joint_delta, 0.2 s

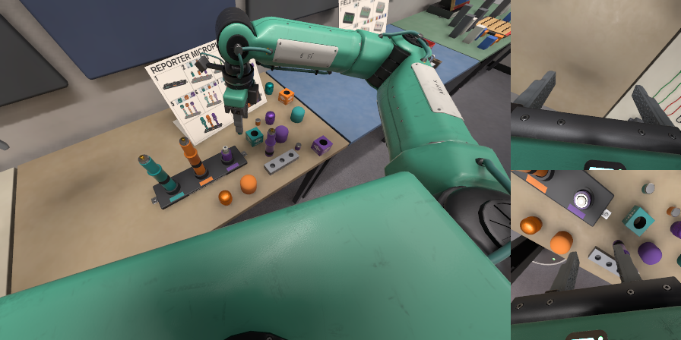R joints 89 33 -78 115 -86 100 21, 487 -94 211, 0 1 -100, 87 -49 0, 50. L joints 99 80 -75 114 -79 111 -107, 448 459 298, -1 0 -100, -60 80 1, 110. Torso joints 595. Base. Camera 119 -19 569, 48 -15 -86, -30 -95 0

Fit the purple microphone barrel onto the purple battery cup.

R476561504519484497220500 L500500500500500500500500 B500500500
